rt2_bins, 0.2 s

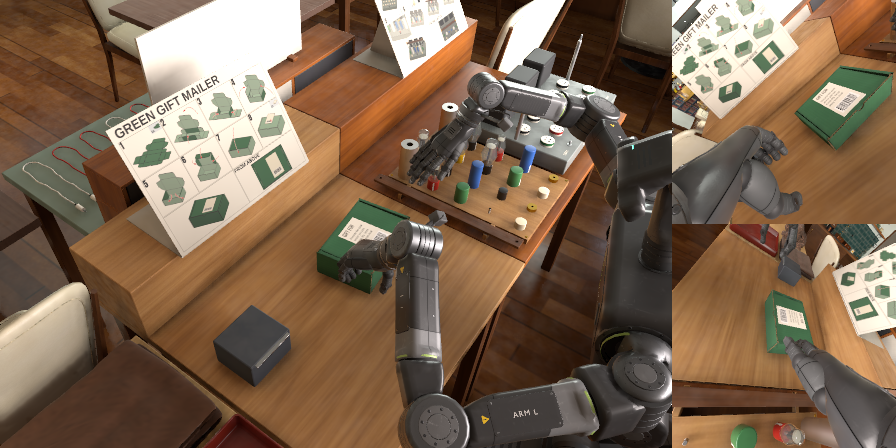R 485 -335 928, -9 -11 -99, 64 76 -14, 29, tips 55 104 74, 27 143 97, 5 153 102, -17 145 98, -40 123 85. L 547 92 947, 0 0 -100, -95 32 0, 55, tips 15 -12 125, 21 -82 125, 3 -82 125, -12 -82 122, -27 -85 110. Base. Camera 327 819 1858, 27 -66 -70, -92 -38 0

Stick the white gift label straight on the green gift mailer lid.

1 128 128 128 128 128 128 179 128 128 128 128 128 128 128 128 128 128 128 128 128 128 128 128 128 128 128 128 128 109 128 128 128 128 128 128 128 128 128 128 128 128 128 128 128 128 128 128
